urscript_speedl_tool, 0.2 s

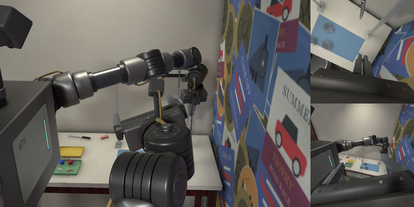R -20 285 605, -21 11 97, 94 -26 24, 110. L 171 622 1306, -6 97 23, 97 0 26, 5. Camera 882, 1 41 91, 100 -1 0

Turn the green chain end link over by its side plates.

speedl(in_tool([0.057, 0.016, -0.006, 0.00, 0.00, 0.00]), a=5) # right
rq_move(0) # right
speedl(in_tool([0.016, 0.000, -0.059, 0.00, 0.00, 0.00]), a=5) # left
rq_move(255) # left
